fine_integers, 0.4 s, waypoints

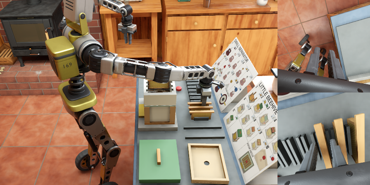R 556 -423 879, 0 -1 -100, -51 -86 0, 28. L 401 160 1053, 0 0 -100, 50 -86 0, 18. Base. Camera -315 -1277 1877, 38 69 -61, 87 -50 -4
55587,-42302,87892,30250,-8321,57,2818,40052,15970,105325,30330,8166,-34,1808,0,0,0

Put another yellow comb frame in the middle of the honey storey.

55583,-42325,88446,30247,-8328,60,6,40051,15970,105325,30334,8172,-36,1808,0,-2,-3
